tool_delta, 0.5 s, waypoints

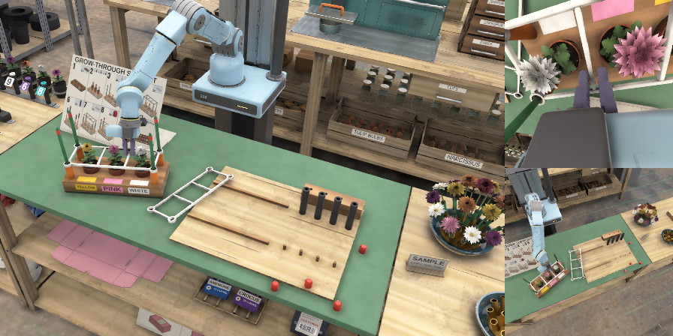R -361 948 1240, -2 94 -34, -100 -1 4, 12. Base. Camera 1064, 3 63 78, 100 -5 0

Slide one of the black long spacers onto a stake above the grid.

R483470417499500500526 B500500500
